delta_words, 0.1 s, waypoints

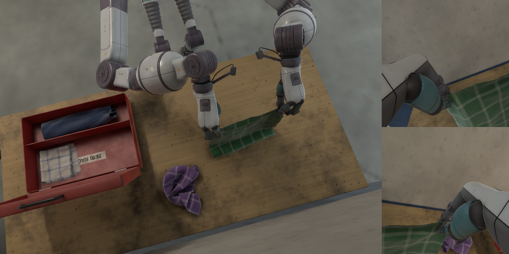R 53 970 278, 20 94 -27, -13 -24 -96, 0, tips 22 52 153, 31 64 155, 6 58 153. L 290 968 356, -7 95 -30, -35 25 90, 0, tips 21 -50 153, 30 -64 155, 5 -57 152. Base. Camera 2020, -3 96 29, 100 4 0

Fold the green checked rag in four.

R left 4 down 10 away 13 tipaway 1t504532485i497476489m501492495 L left 3 down 11 away 13 tipaway 3 tipleft 1t505467485i498524489m502507496 B501500500
